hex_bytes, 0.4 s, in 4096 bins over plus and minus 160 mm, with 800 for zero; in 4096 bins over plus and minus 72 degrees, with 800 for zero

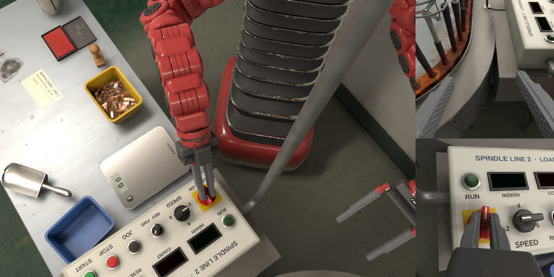R 1 898 195, 16 76 -63, -91 -13 -39, 11. L 300 843 96, -70 56 -46, -60 -10 80, 80. Camera 1169, 0 94 34, 100 0 0

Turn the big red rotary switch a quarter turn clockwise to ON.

8088038047307ED996FFF8007FF800800800800000
